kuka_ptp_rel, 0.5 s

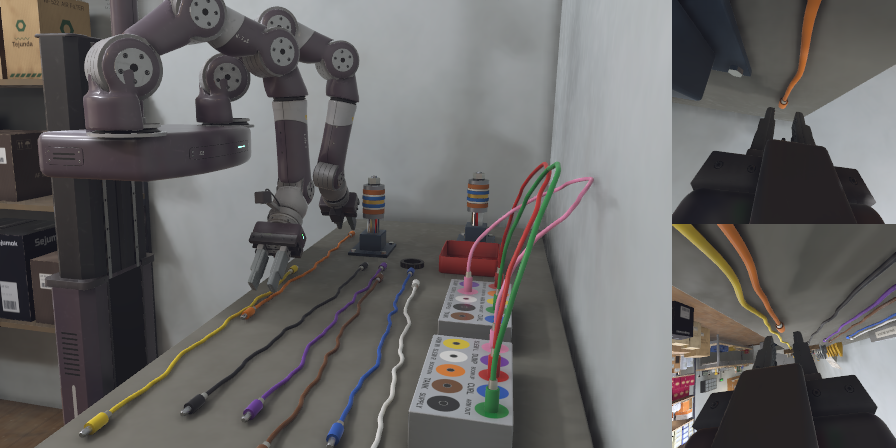R joints -51 53 45 78 -35 51 -3, 265 -95 931, -3 -74 -67, 100 -4 0, 27. L joints 33 47 54 90 -132 55 12, 272 490 928, 2 74 -67, -100 2 0, 27. Torso joints 885. Base. Camera 678 -1088 1257, -26 94 -20, 96 27 0

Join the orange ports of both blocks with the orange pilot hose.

R: PTP_REL {A1 0.58, A2 0.47, A3 0.67, A4 -0.04, A5 -1.02, A6 -0.85, A7 0.69}
R: GRIP(22.1)
L: PTP_REL {A1 0.87, A2 0.86, A3 -0.41, A4 -0.97, A5 -0.49, A6 -0.24, A7 -0.62}
